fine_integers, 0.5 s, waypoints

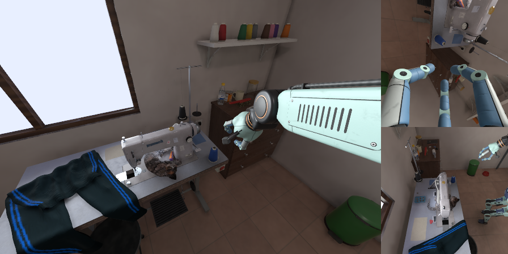R 466 -4 416, 62 0 -79, 79 0 62, 35, tips 0 -31 147, 19 11 147, -19 11 147. Base. Camera 59 203 755, 81 -6 -59, -8 -100 0
46611,-397,41558,18433,18328,6320,3476,0,-3116,14655,1947,1126,14688,-1945,1129,14690,0,0,0

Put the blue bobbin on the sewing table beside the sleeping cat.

46762,-354,41516,18451,18326,6311,0,0,-906,14066,-365,-162,13692,355,-158,13693,6767,1540,692
